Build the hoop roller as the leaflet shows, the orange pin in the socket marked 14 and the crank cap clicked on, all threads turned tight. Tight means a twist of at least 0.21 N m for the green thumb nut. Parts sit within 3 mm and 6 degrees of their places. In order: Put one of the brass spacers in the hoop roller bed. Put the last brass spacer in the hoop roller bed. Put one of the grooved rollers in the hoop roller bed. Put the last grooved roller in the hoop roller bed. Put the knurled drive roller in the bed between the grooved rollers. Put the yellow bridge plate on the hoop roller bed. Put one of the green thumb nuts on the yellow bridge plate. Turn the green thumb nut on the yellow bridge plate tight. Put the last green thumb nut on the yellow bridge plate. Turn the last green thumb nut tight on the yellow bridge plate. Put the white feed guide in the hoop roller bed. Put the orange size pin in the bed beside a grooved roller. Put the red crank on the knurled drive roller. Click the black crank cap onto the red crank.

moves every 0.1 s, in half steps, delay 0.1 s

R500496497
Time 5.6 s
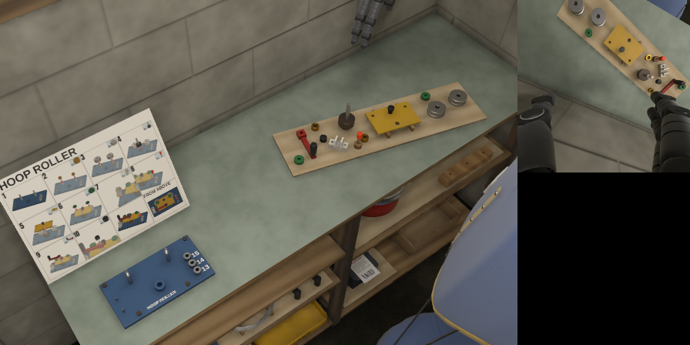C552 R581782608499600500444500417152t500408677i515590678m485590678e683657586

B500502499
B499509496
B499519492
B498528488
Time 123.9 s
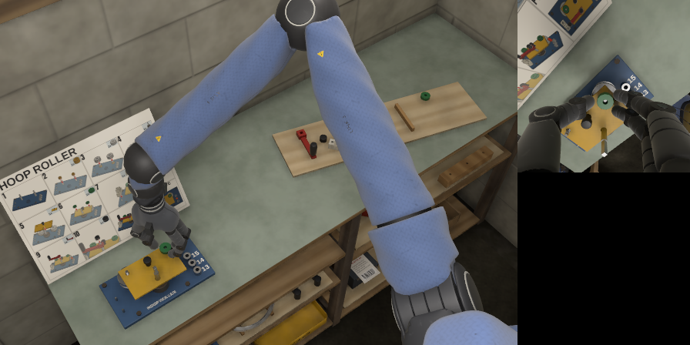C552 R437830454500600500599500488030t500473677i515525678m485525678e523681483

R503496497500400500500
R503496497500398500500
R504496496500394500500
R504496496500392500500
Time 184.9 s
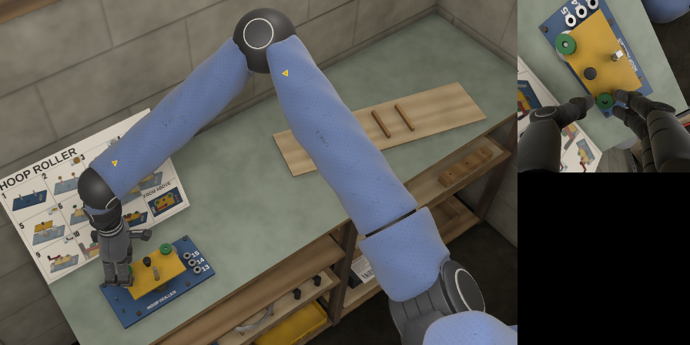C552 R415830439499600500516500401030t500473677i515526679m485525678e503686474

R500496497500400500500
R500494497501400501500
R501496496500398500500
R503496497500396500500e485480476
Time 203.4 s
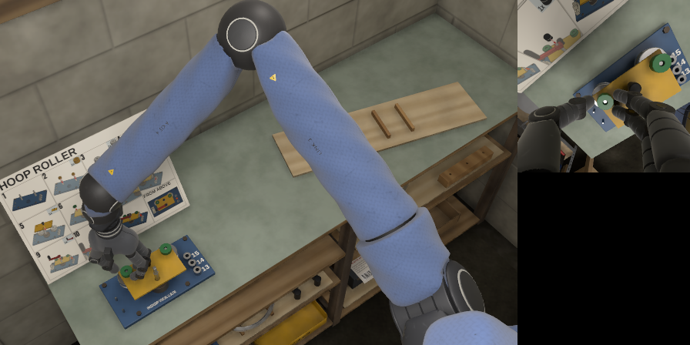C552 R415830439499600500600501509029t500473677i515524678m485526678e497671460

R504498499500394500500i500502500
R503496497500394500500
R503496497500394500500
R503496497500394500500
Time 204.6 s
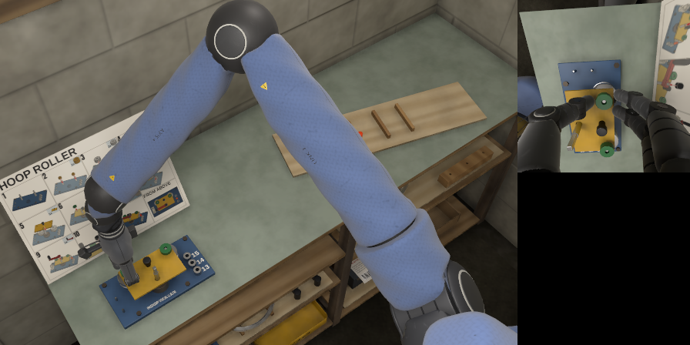C552 R416832439499600500450500587031t500473677i515526678m485526678e494665451

hold
hold
hold
Rt500503500i500497500m500496500
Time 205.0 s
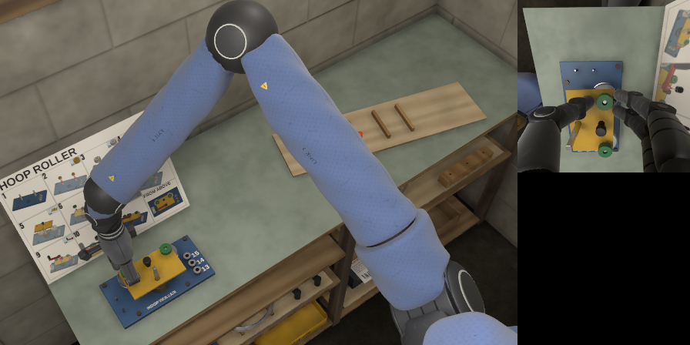C552 R416831438499600500449500586031t500473677i515526678m485526678e494665452

Rt500505500i500495500m500495500
Rm500495500
Rt500500501i500495500m500495500
Rt500499500i500495500m500495500
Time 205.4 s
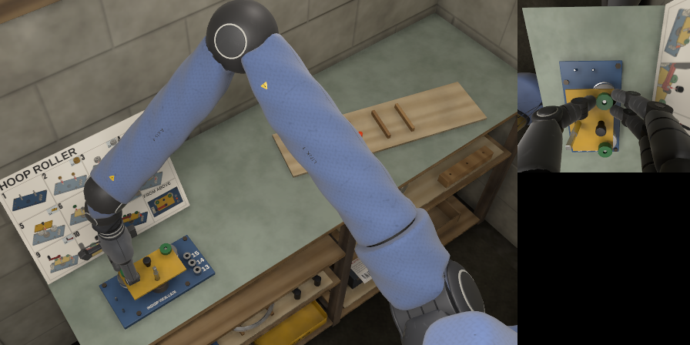C552 R416831438499600500449500586023t500476677i515522678m485521678e494665452

Ri500499500m500495500
Rt500506498i500498499m500497499
Rt500516494i500491496m500491496
Rt500520493i500487495m500488495
Ri500487495m500488495
R501494499500502500500m500488495e499514513
R501496499500526500500i500487495e507528533
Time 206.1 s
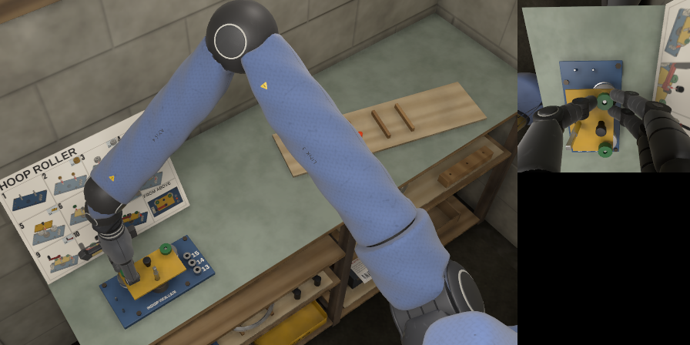C552 R416832438499600500449500586018t500478676i515519678m485518678e494665452

R501496499500554500500i500486495m500487495
R500496497500580500500t500519493i500485495m500487495
R499496499500598500500t500520492m500486495
R499496499501602501500t500522490i500482493m500484494e508542542
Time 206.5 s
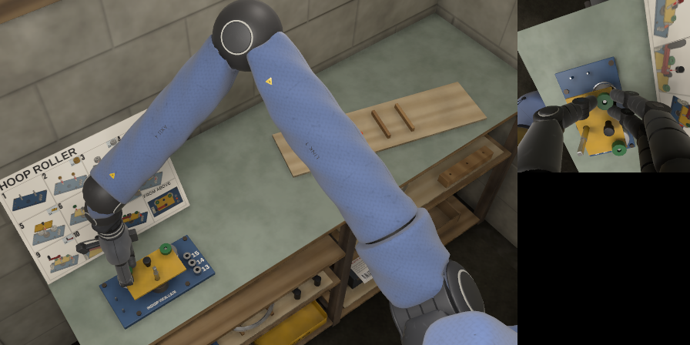C552 R416832438500600500482500598017t500478676i515519678m485517677e497670458

R499496499501606501500t500524489i500481492m500483493
R500496500500606500500
R499496501500606500500
R500498500500606500500i500482493
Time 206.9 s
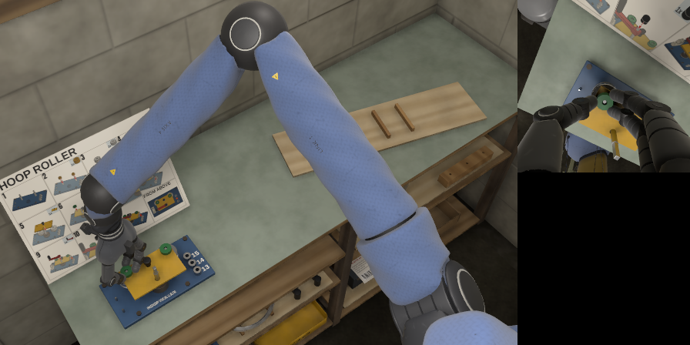C552 R415831438499600500554501584017t500478676i515519678m485517678e499677466

R501498501500606503500
R501498501500608503500
R503498503501606501500e507542530
R503498503500604500500
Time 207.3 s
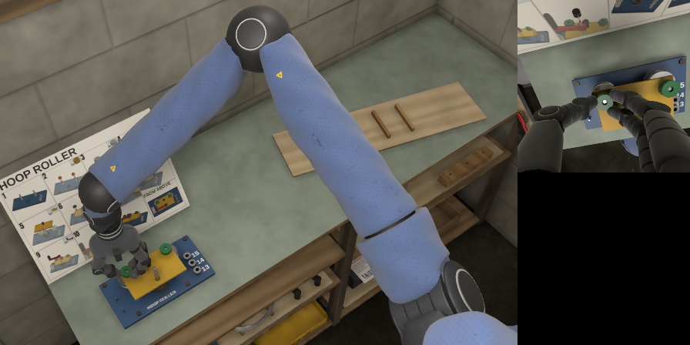C552 R415831438499600500597501524016t500479676i515518678m485517677e501683472

R504500501501602501500
R504498501500604503500
R504498501500604503500
R504498501500602500500
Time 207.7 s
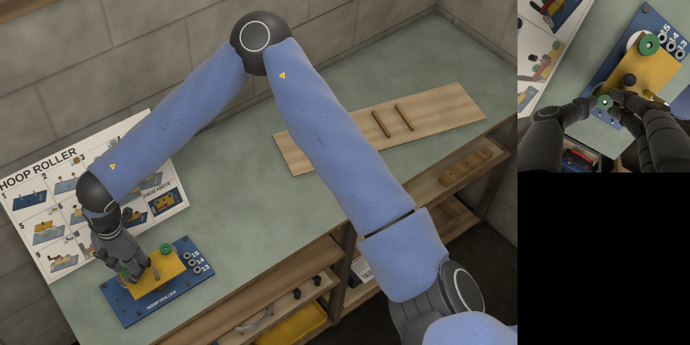C552 R415831439499600500588501452017t500479676i515519678m485517677e503690476

R506498500500602500500e503536520
R506498500500602500500
R507498499500602500500
R507498499500602500500
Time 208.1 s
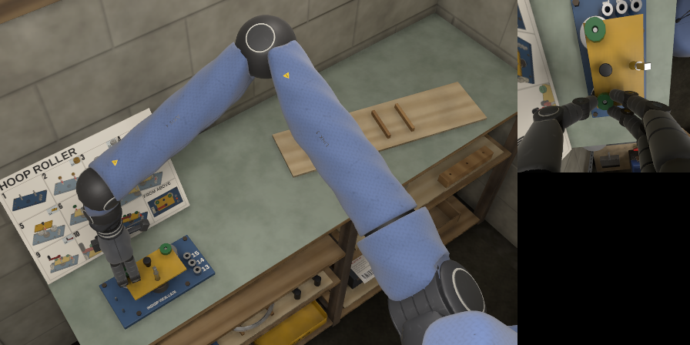C552 R415831439499600500533500405017t500479676i515519678m485517677e504695480

R507498499500602500500e503532514
R506498497500602500500
R507498496500600500500
R507498496500602500500
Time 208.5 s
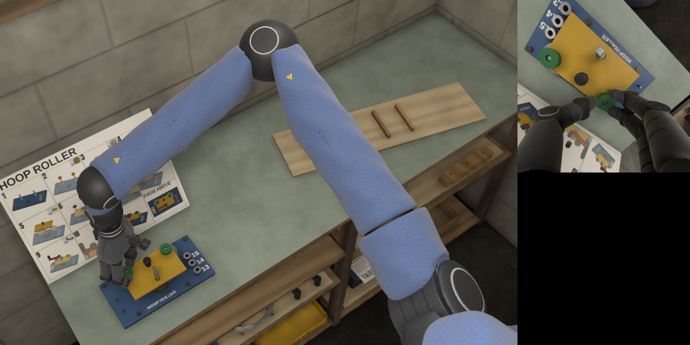C552 R415831439499600500461499408016t500479676i515519678m485517677e506700483

R506498494500602500500e499528510
R506498494499600499500e497528508
R504498496499602499500e496528507
R503498494500600500500
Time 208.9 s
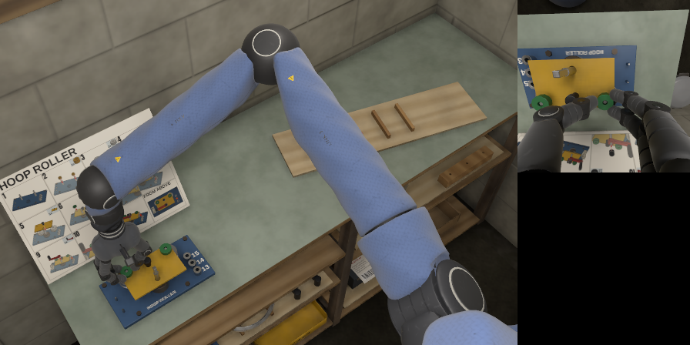C552 R416831439499600500409499458016t500479676i515519678m485517677e506704485

R503498494500600500500
R503498494500600500500e494502497
R501498499500594500500t500522490m500479492e490482487
R503498500500570500500i500487494m500477491
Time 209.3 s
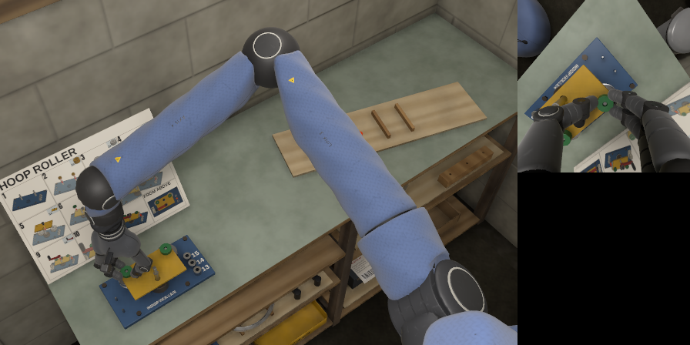C552 R416831438499600500404499528016t500479676i515515677m485521678e506707486

R504498504500536500500i500491495m500475490
hold
hold
Rt500517493i500494497m500480493
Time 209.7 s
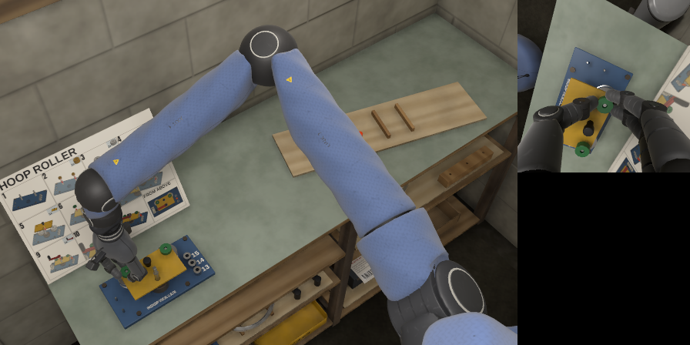C552 R415832438499600500418499557015t500480675i515512676m485522678e506704484

Rt500506498i500498499m500493498
Rt500499500i500501500m500501500
Rt500498500i500501500m500502500
Rt500497500i500501500m500503500
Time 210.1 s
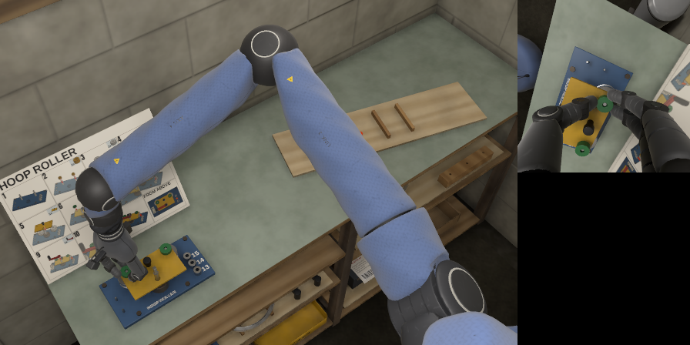C552 R416831438499600500418499557019t500478676i515515676m485523679e506704485

R506498503t500497500i500502500m500504500
Ri500501499m500503500
hold
R504496499501496499500t500500499
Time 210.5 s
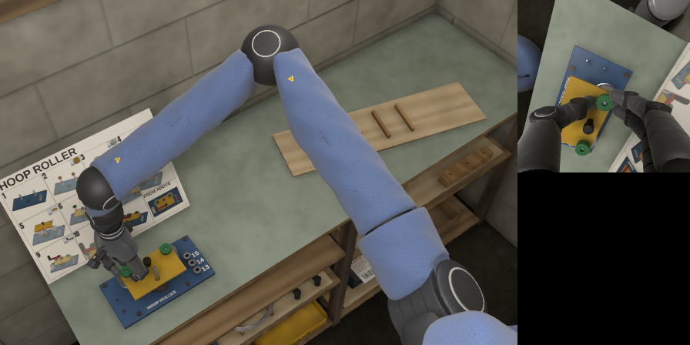C552 R416832439499600500418499557026t500474676i515519676m485527679e506704485

R503496500501472499500
R504494501500444500500t500501500i500498499
R504492501500418500500i500497499
R503492500500404500500e489442469
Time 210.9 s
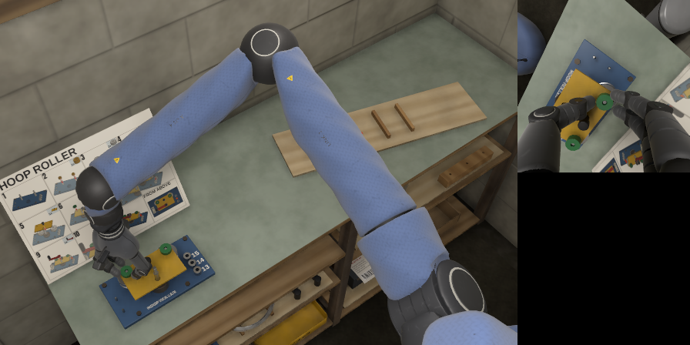C552 R416831439499600500406499534026t500475675i515520677m485527679e506703484

R501494499500398500500i500495498e478406443
R503494500501396501500i500494498
R503496503501404501500
R503500503500412500500
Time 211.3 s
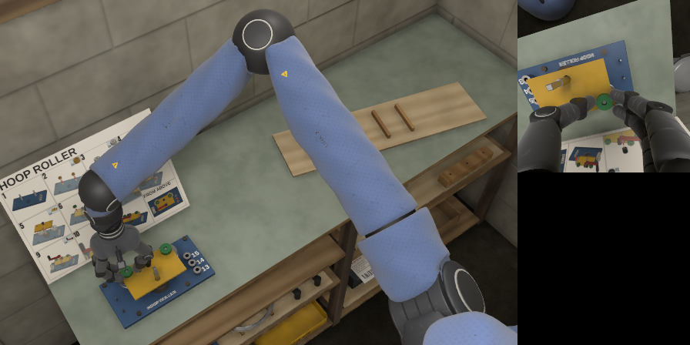C552 R416831439499600500407499463025t500475676i515519676m485527679e503688476

R503500503500438500500i500495499
hold
R503498500501492499500
Ri500493498
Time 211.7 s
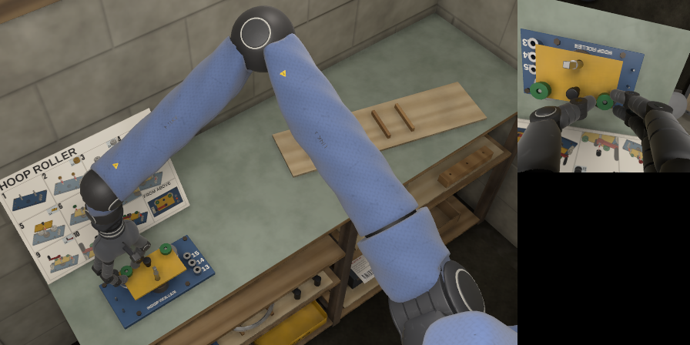C552 R416831439499600500426499433026t500475676i515520676m485527679e503685474

hold
Rt500499501i500499501m500498500
Rt500503501i500503502m500494500
hold
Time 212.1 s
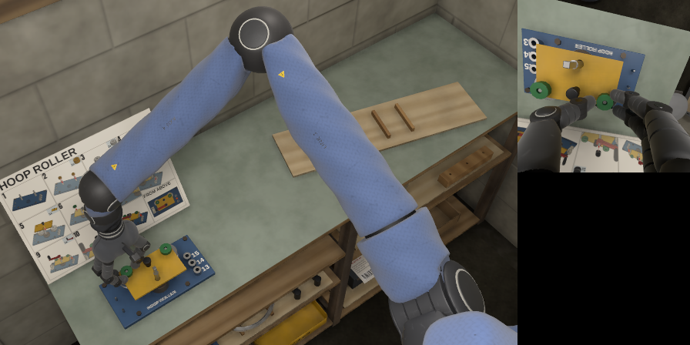C552 R416831439500600500426500432025t500475677i515521678m485525679e502685473

Rt500505500i500502500m500494499
Rt500505500i500501500m500493499
Rt500506498i500494498m500495498
Rt500514494i500487496m500488496
Rt500521490i500482494m500482493
Rt500517493i500487496m500485495
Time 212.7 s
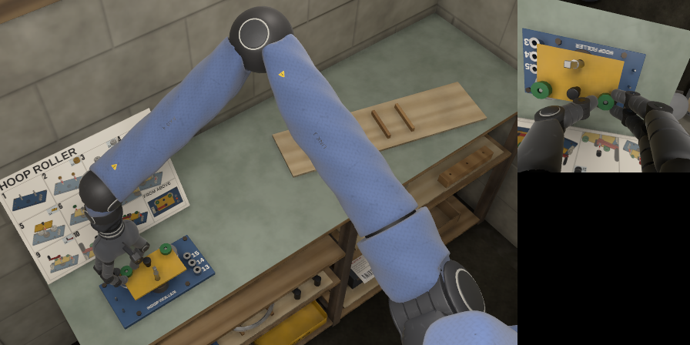C552 R416831439500600500426500432019t500479677i515521678m485522679e502685473

R503496497500516500500t500517493i500487496m500484494
R503496497500538500500t500518493i500486496m500483494
R501496496500564500500t500519492i500485495
R503496494500588500500t500522490i500483494m500484494
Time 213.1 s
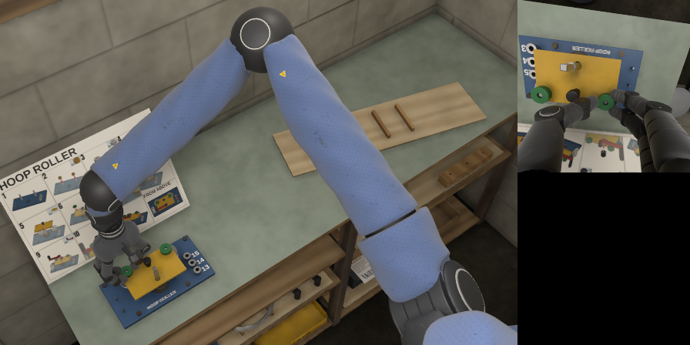C552 R416832439499600500419499442017t500480676i515520678m485519678e503686474

R501496496500600500500t500525489i500482493m500482493
R500496500500602500500i500486494m500479492
R500498503501596501500i500488495m500477491
R500498506501586501500i500492496m500475490
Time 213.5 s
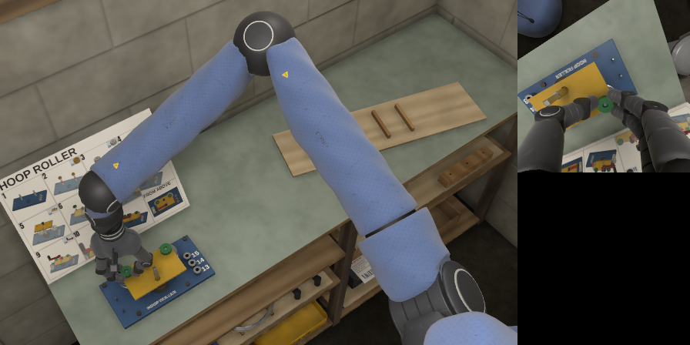C552 R416831438499600499400499503015t500480676i515513676m485523679e503691478

R501498504500560500500
hold
R504496507501510499500t500523489i500495498
hold
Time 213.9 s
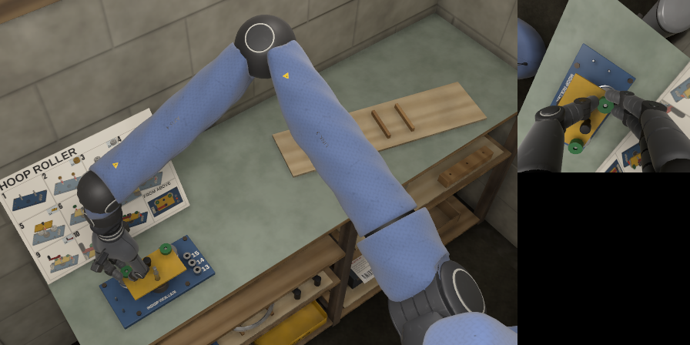C552 R416831437499600500410499544014t500481676i515511675m485523679e504694479

R504496507500502500500
hold
Rt500522489i500496498
Rt500511496i500498499m500488496
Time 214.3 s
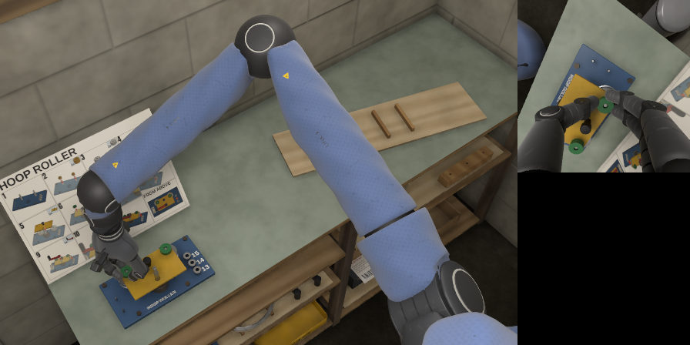C552 R416831437499600499411499545014t500481676i515511675m485523679e504694479

Rt500499500i500501500m500500501
R504494510t500498500i500502500m500501500
R506494509t500498500i500503500m500502500
R506494509t500498500i500504500m500504500
Rt500496500i500510501m500504500
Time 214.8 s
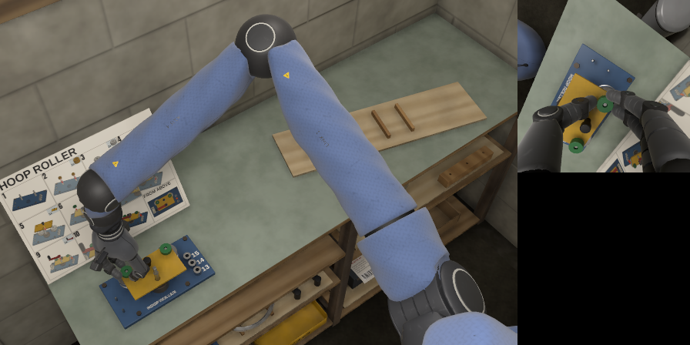C552 R416831437499600499411500545020t500477677i515513676m485526679e504694479

R506494506t500495500i500512502m500501499
R504494501i500510502m500498499
R501484499t500499500i500508501
R501472499i500502501
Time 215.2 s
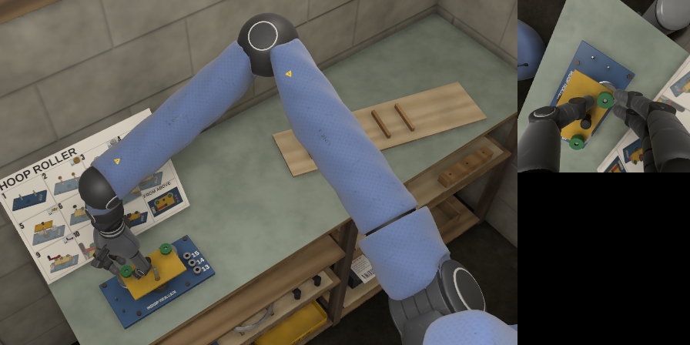C552 R416830439499600499411500546032t500472677i515527678m485527678e505694480

R520458511i500498500
R548446534
R576452557500498500500
R593474571500496500500
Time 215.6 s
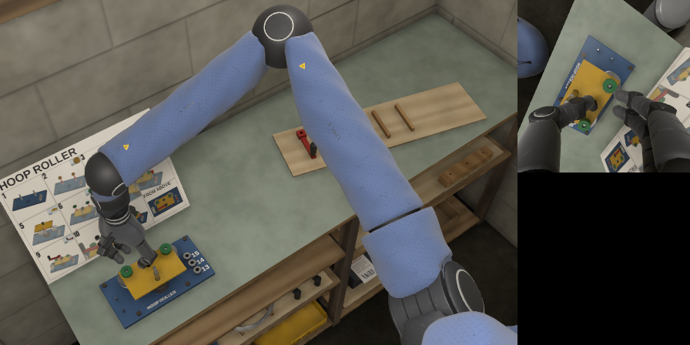C552 R422822444499600499411499545031t500473677i515526678m485526678e512691483

R597494575501496499500
R590500571
R583498564503498497500
R572498553
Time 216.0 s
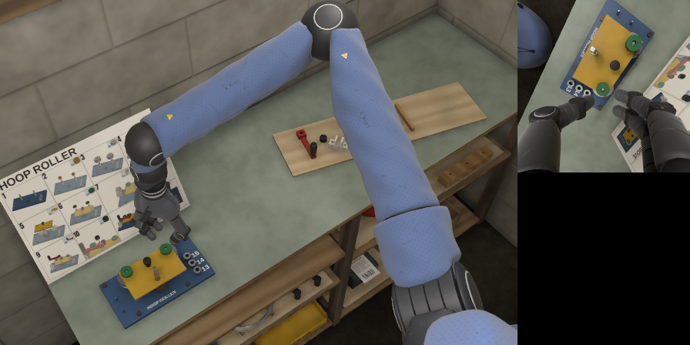C552 R441820459498600499410499543031t500473677i515526678m485526678e535699496

R561498544501498499500
R555498541
R549498538e555572527
R539498528503498497500e540562520
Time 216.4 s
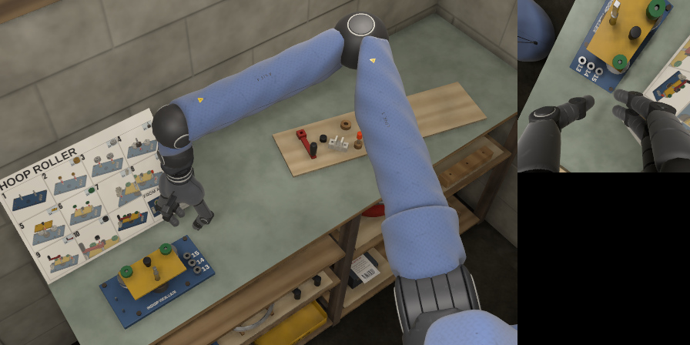C552 R453821468498600499409498542031t500473677i515526678m485526678e553713505

R530498521e524534510
R525496517e520504503
R527494518e524494502
R527496518e527492502
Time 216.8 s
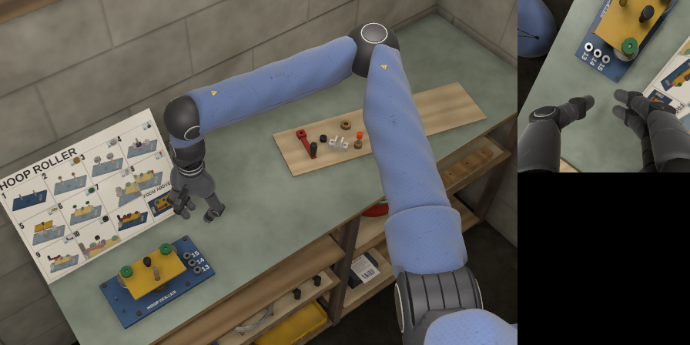C552 R460821473499600500409499541031t500473677i515526678m485526678e562722508

R527498518e528484500
R527498518e528472497
R528498520500498500500e528454492
R541496530e538416482
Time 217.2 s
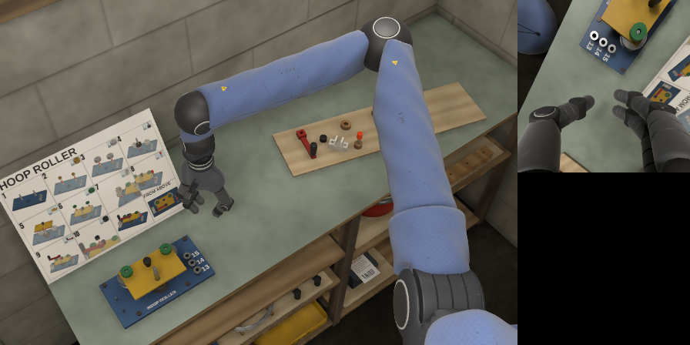C552 R464821477499600500409499541031t500473677i515526678m485526678e566718507

R556496543e550406476
R565494548500498500500
R578496558
R592496570499498501500
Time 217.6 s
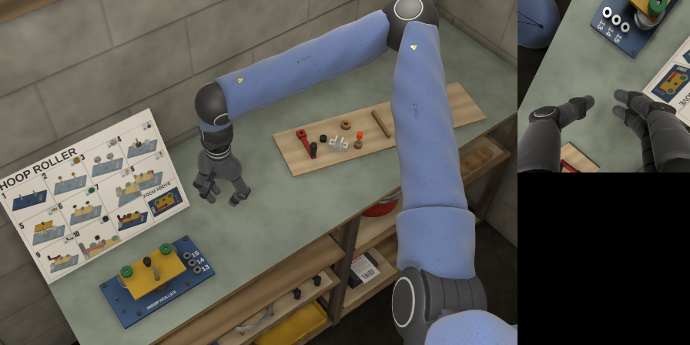C552 R475821486499600500408499539031t500473677i515526678m485526678e576701503

R601496577500498500500
R604494580500496500500
R601496577500496500500
R600496578
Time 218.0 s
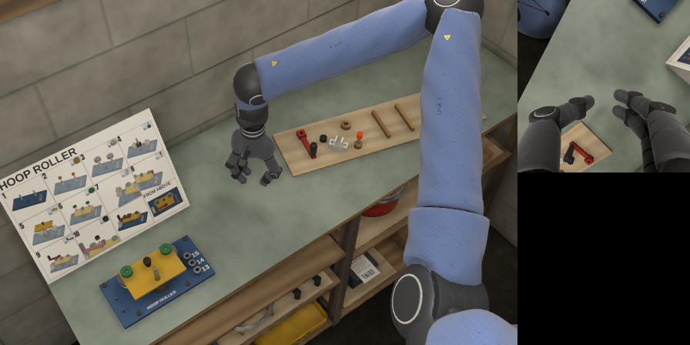C552 R496821502499600499407499538031t500473677i515526678m485526678e593687496

R603498578500498500500
R603496578500496500500
R601496577
R601496580503498500500
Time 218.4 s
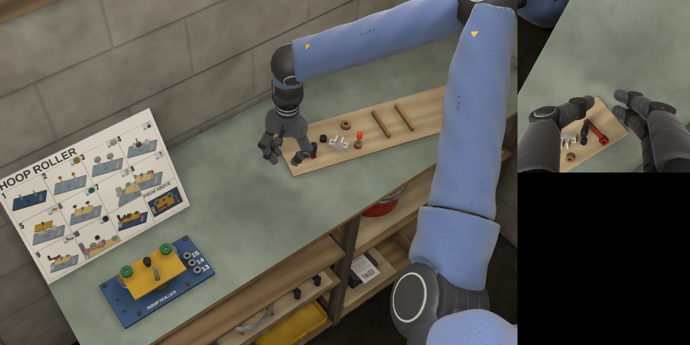C552 R517822519499600499406499535031t500473677i515526678m485526678e606678489

R600496578503498500500e528478477
R601496577501496499500e523482480
R601498577
R596502574501496499500
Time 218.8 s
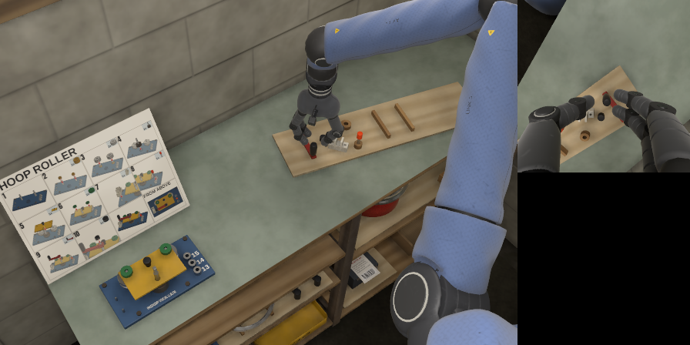C552 R538822536499600499406499533031t500473677i515526678m485526678e614673483

R582518563
R565538548
R535546527
R514538509
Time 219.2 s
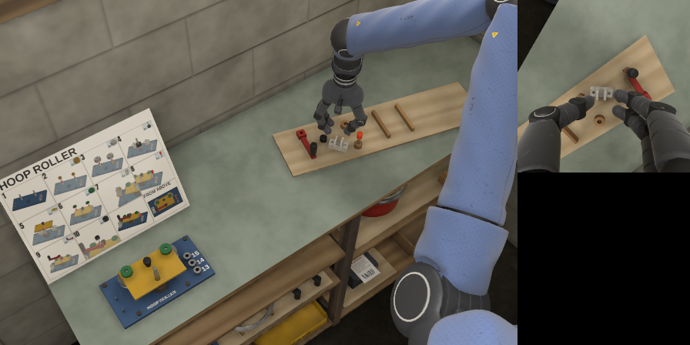C552 R554828548499600499405500532031t500473677i515526678m485526678e618674483

R501520499
R499504496
R499498496
hold
